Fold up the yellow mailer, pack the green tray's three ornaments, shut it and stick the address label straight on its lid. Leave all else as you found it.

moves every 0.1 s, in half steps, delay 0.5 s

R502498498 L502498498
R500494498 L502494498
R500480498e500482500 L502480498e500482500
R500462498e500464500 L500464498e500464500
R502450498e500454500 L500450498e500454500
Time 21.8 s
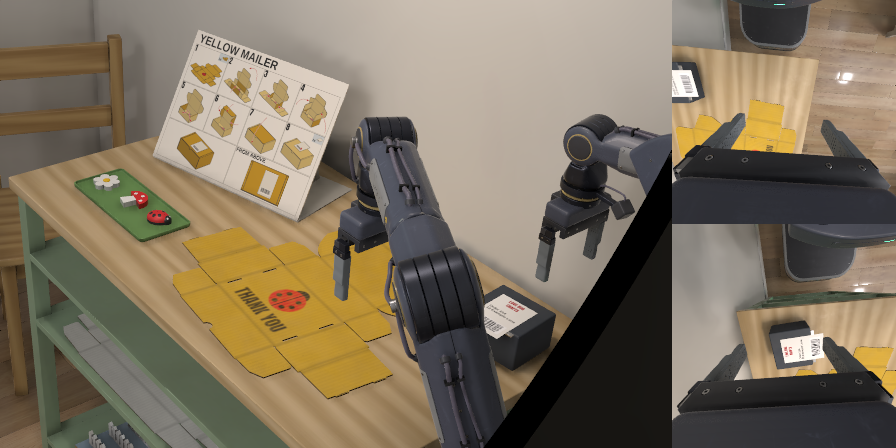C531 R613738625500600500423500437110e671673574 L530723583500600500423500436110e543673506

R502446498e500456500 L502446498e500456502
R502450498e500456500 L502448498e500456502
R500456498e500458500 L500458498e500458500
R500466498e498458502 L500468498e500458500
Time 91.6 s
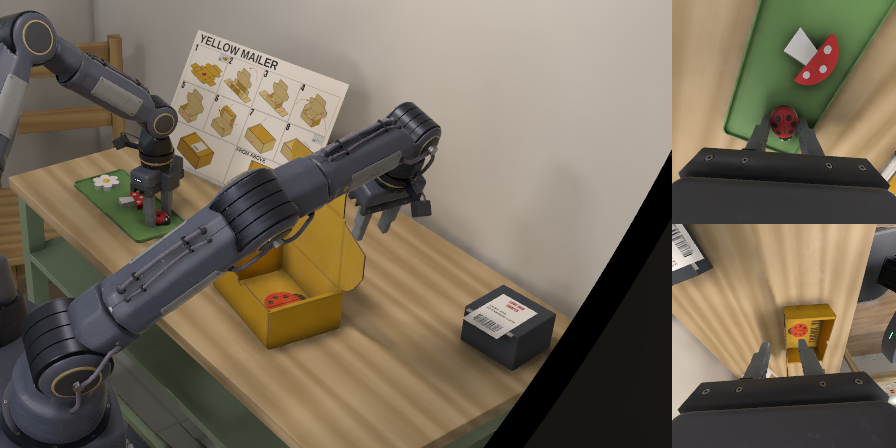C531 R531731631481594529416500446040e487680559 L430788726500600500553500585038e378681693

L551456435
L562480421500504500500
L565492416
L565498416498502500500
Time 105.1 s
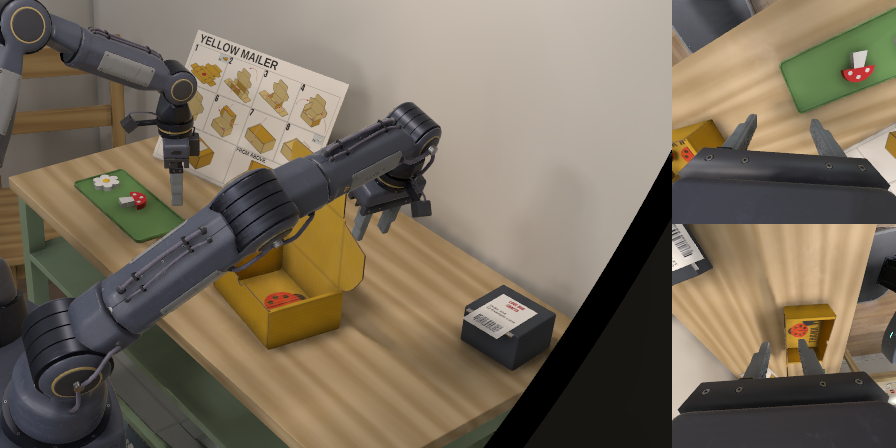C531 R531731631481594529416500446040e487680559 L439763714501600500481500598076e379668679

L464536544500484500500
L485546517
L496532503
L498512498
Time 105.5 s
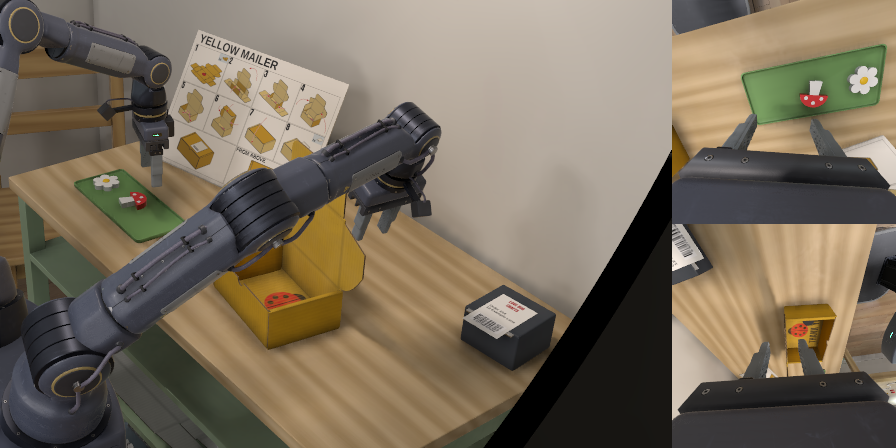C531 R531731631481594529416500446040e487680559 L425765733500600500459500591076e375670683

hold
hold
hold
hold
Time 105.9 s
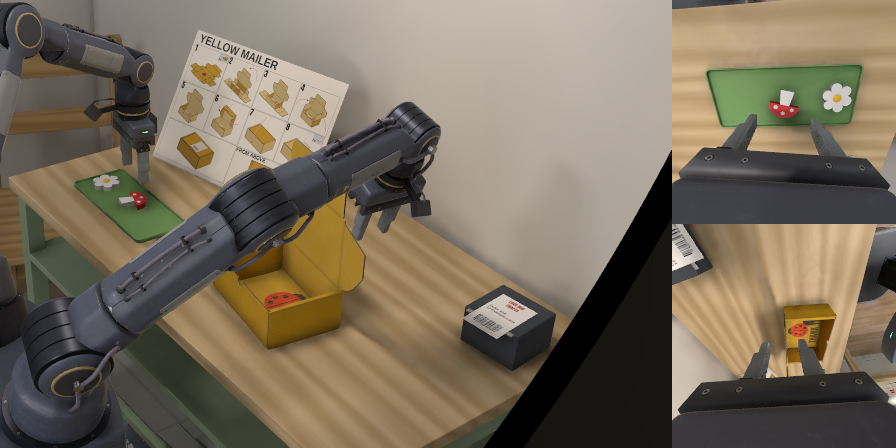C531 R531731632481594529416500446040e487680559 L416772743500600499448501586076e374675688

L502498498
hold
hold
hold
L500536498
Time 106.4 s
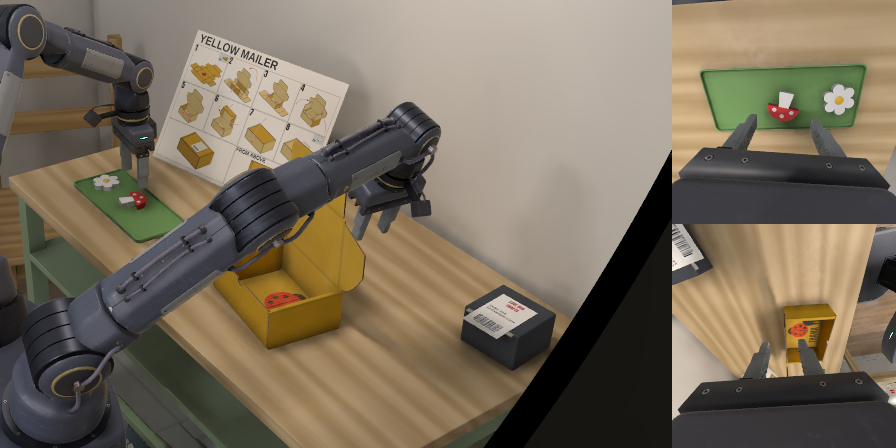C531 R531731631481594529416500446040e487680559 L416773743500600500448500586076e375676689

L500570498
L498570498
L498546498
L498524498
hold
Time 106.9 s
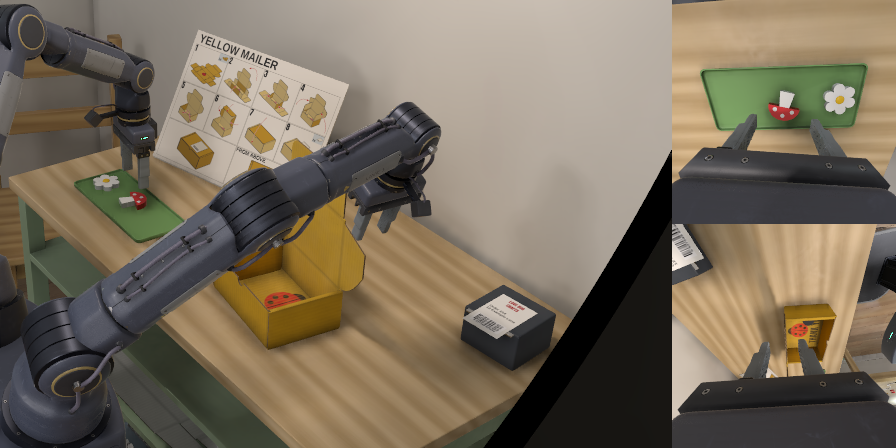C531 R531731631481594529416500446040e487680559 L416773743500600500449500586076e375676689

hold
L500498498502500500460
L500498498500500500460
L500498498500500500460
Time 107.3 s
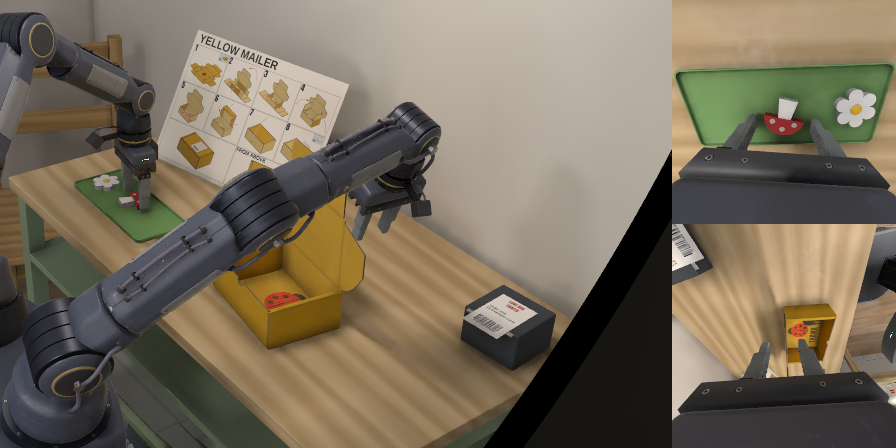C531 R531731632481594529416500446040e487680559 L416786743500600500449500586076e378681693

hold
L500498498500500500460
L498498498500500500460
L500498498500500500490
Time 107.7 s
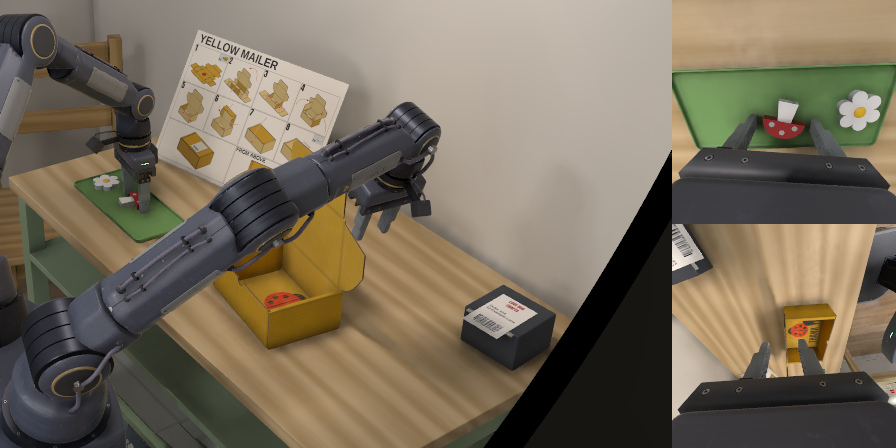C531 R531731631481594529416500446040e487680559 L416788743500600500449500586076e378681693

L500498498500500500490
L500498498500500500490
hold
hold
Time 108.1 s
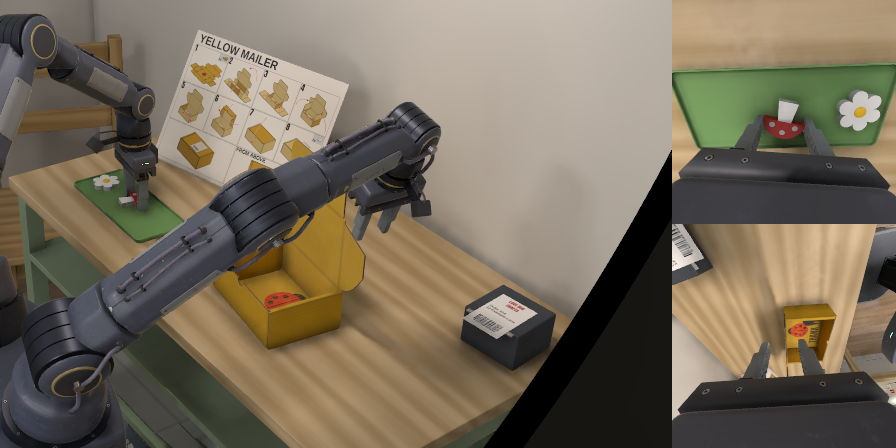C531 R531731631481594529416500446040e487680559 L416788743500600500448500586056e378681693

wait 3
L498454498
L500410498
L505390493
L511400486500502500500
L526426466500512500500
L543454447500526500500
L558478430500534500500
L566492422500536500500
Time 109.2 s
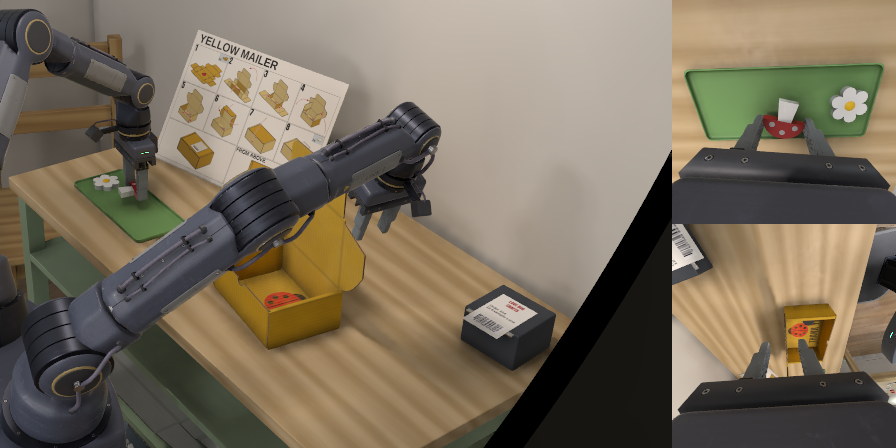C531 R531731632481594529416500446040e487680559 L416778743500600500448500586056e376677690

L568498420500538500500
L568500418500538500500
L570500417500536500500
L570500417500536500500
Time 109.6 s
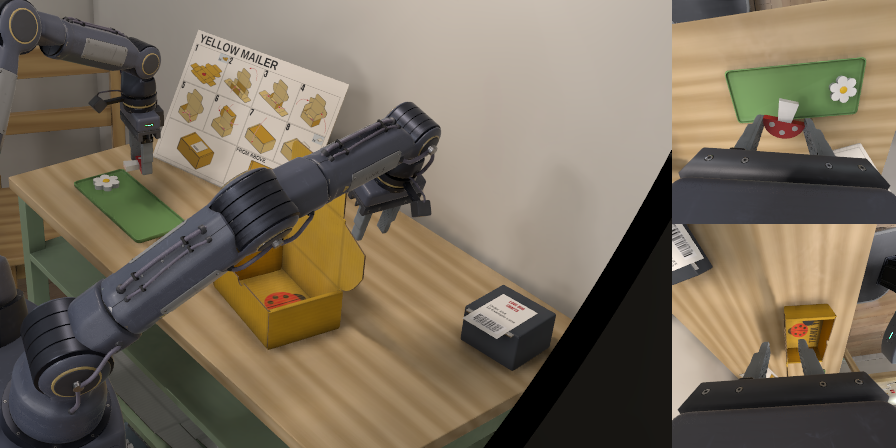C531 R531731631481594529416500446040e487680559 L422763737500600500457500590056e374671684

L570498419498536500500
L568498418498536498500
L568498420500536498500
L568498420500538500500
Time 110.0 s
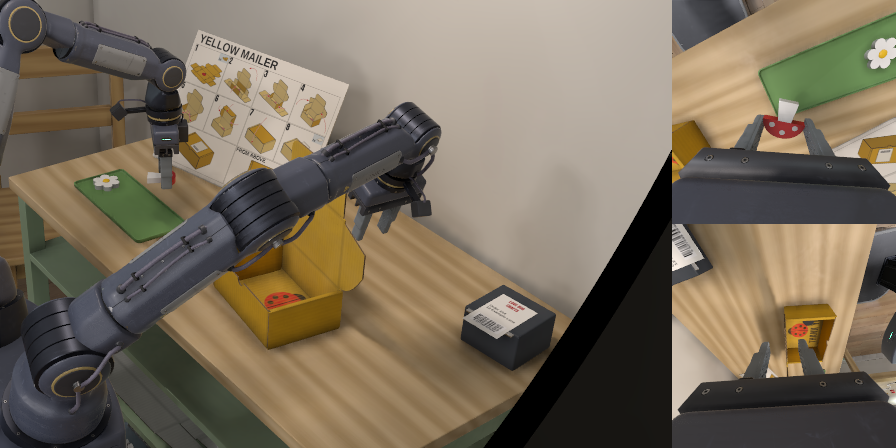C531 R531731631481594529416500446040e487680559 L436762720500600500483500598056e378669680

L566500420500536500500
L570500417500536498500
L568498420500536498500
L568498420500538500500
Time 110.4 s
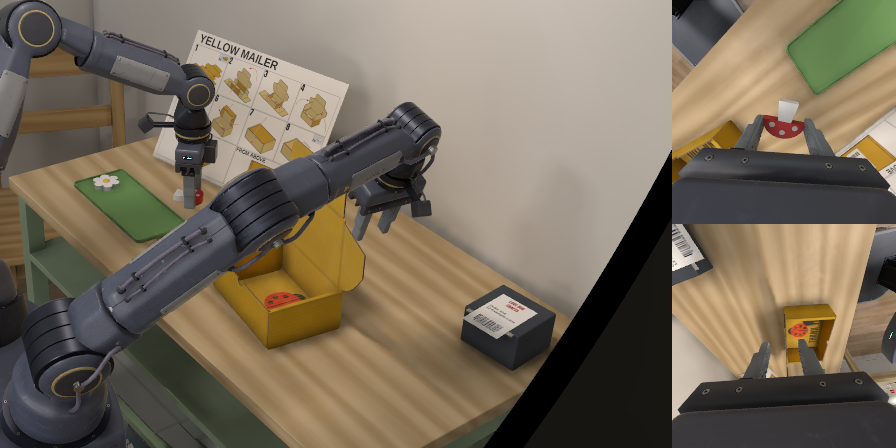C531 R531731631481594529416500446040e487680559 L452762703500600500509500600056e386669677

L566498420500536500500
L568498420500536498500
L563498427500534498500
L558500430500532500500
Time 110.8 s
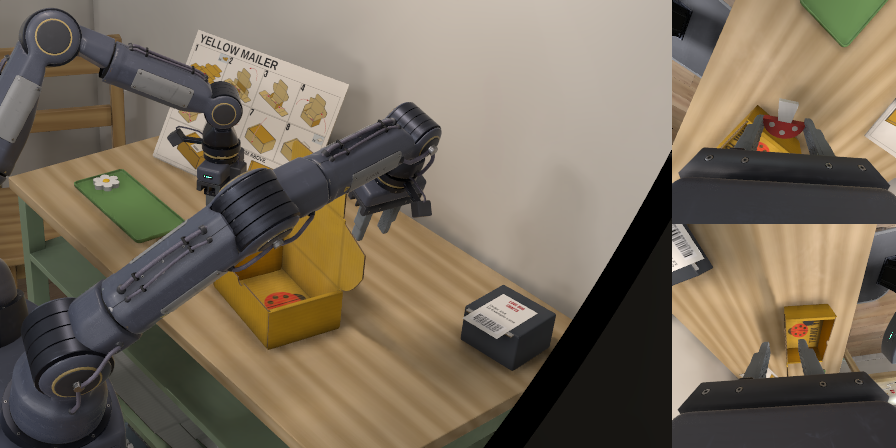C531 R531731631481594529416500446040e487680559 L467762686500600500536500593056e396672674

L544500445500524498500
L533498459500518498500
L518498478500510498500
L504498491500504500500
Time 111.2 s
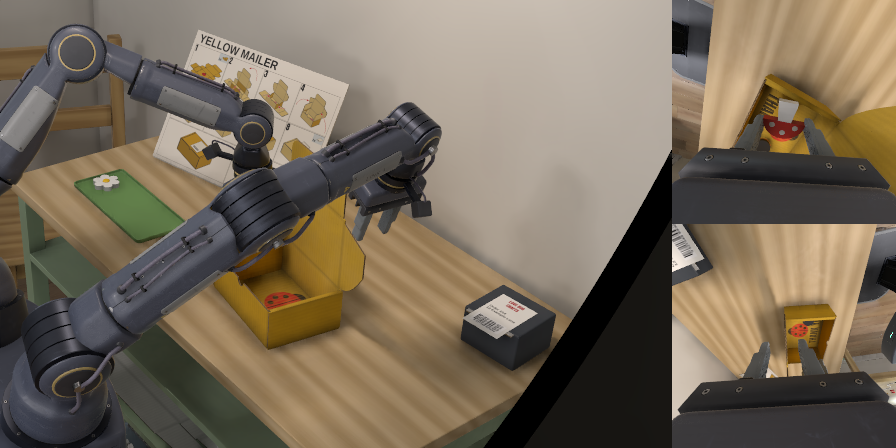C531 R531731631481594529416500446040e487680559 L480762671500600500557500582056e408676669

hold
hold
hold
hold
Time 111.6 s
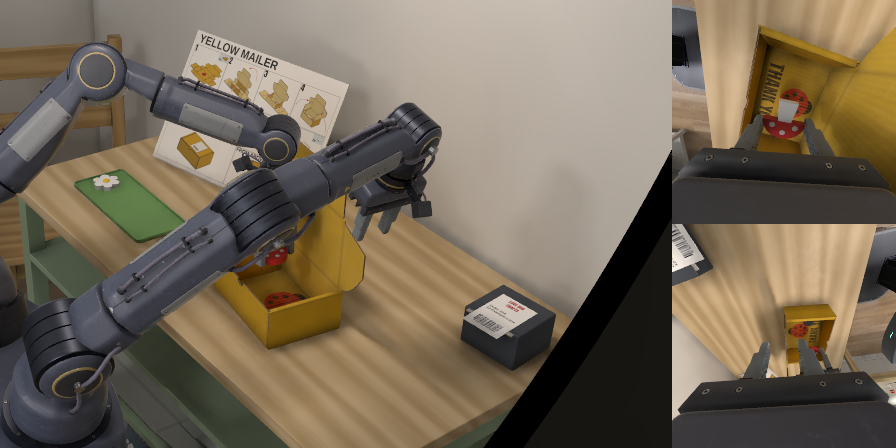C531 R531731631481594529416500446040e487680559 L492762656500600500574500567056e417681663

L496500503
L495500505
hold
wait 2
L500532502
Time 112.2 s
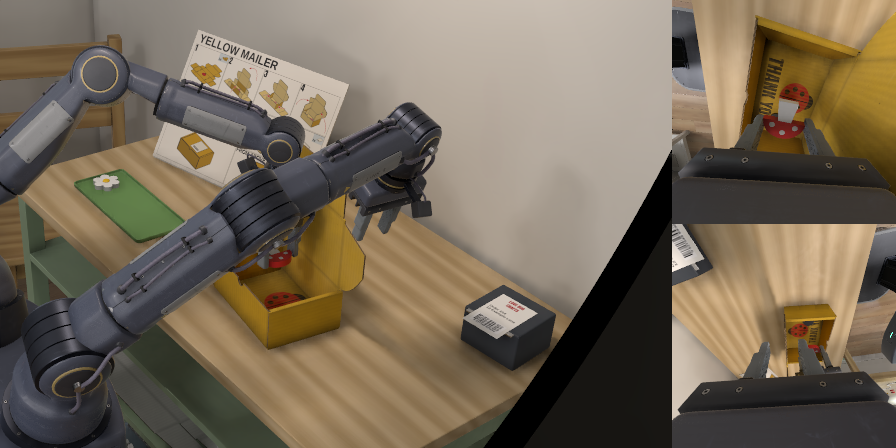C531 R531731631481594529416500446040e487680559 L493762655500600500575500566056e418682663

L501568504e521532514
L501586504500502500500
L498576500
L498564498
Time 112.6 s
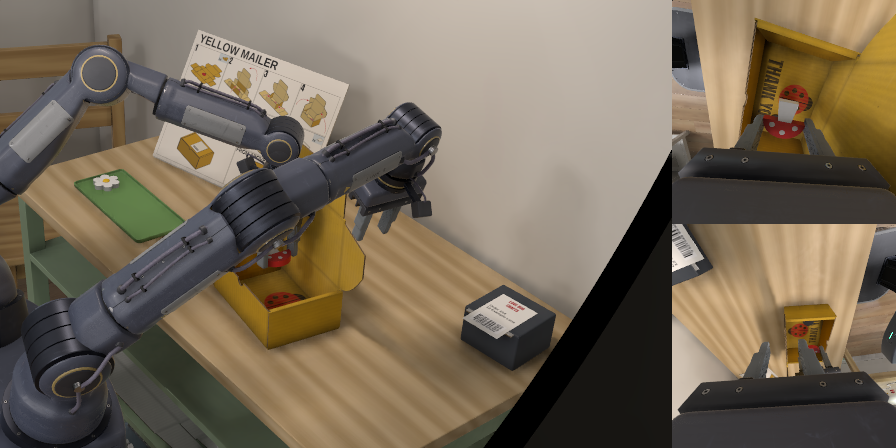C531 R531731631481594529416500446040e487680559 L493762656500600500575500566056e417682663

L498554498
L498540500
L496528501500500500511
L496512501
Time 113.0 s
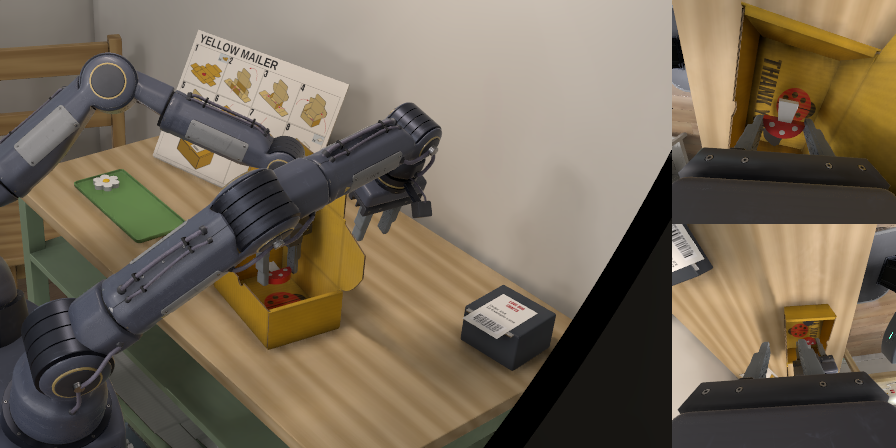C531 R531731631481594529416500446040e487680559 L493772656500600500575500566056e421687665

L498502500
hold
hold
hold
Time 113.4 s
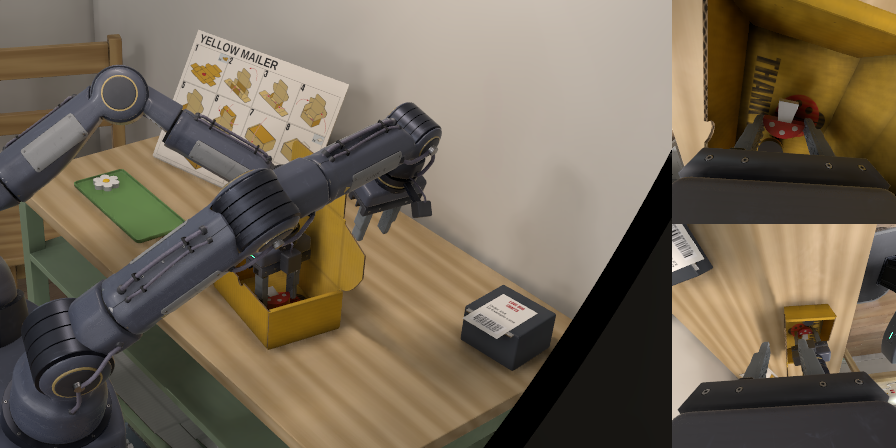C531 R531731631481594529416500446040e487680559 L493785656500600500576500565056e424691666

hold
hold
L498452500
L496406501
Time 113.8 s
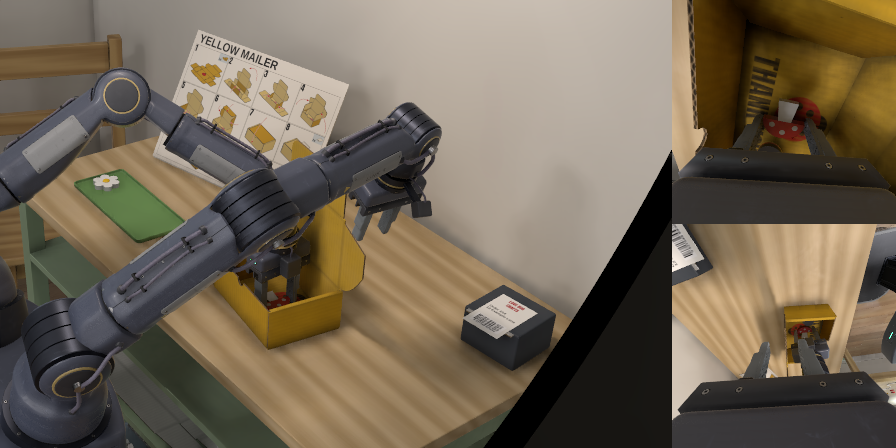C531 R531731631481594529416500446040e487680559 L493788656500600500576500565066e424692666

L490386502
L480392510500500500503
L459420532500502500500
L440452557500504500500
L427480575500506500500
